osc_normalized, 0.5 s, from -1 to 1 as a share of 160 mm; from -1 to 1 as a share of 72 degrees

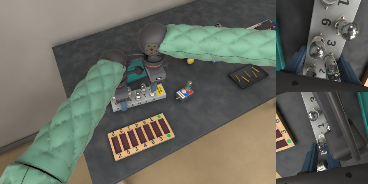R 871 304 882, -1 0 -100, 100 -4 -1, 17. L 885 425 817, 0 0 -100, -100 1 0, 60. Camera 508 445 1396, 56 -13 -82, -29 -96 -5

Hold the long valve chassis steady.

[-0.002, -0.001, -0.090, 0.000, 0.001, 0.012, 0.83, -0.002, 0.000, 0.002, 0.000, 0.000, 0.000, 0.02]
